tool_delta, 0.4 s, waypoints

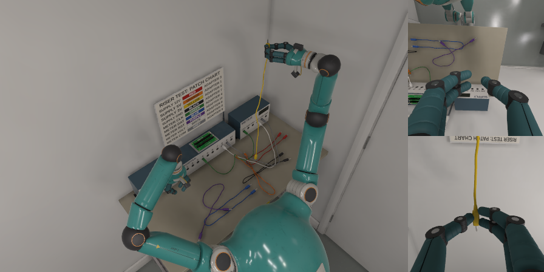R 196 659 1033, -73 8 67, -68 0 -74, 6, tips 0 -12 143, 12 11 144, -12 11 145. L -187 1083 708, -4 100 4, -79 -1 -62, 16, tips 0 18 146, 12 -16 146, -12 -16 146. Base. Camera 2305, -6 74 68, 100 8 0

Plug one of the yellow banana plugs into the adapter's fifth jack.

R500500500500500500494t500520490i500483492m500484493 L500500500500500500500t500500500i500500500m500500500 B505507501
